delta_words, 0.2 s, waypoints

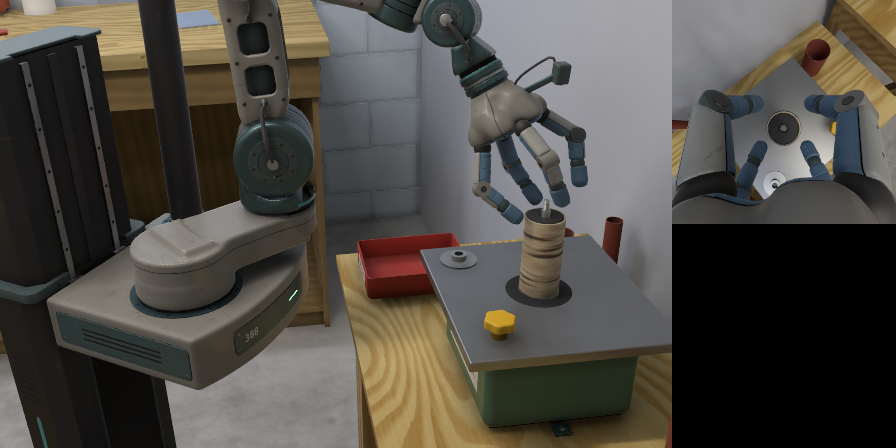R 263 414 908, 45 83 -31, -89 39 -25, 78, tips 0 -48 157, 49 0 157, 0 48 158, -48 0 157. Base. Camera 712, -2 44 90, 100 4 0

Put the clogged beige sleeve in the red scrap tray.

R down 28 tipaway 0 open 1t500499501i500500500m500500500r500500500 B500500500
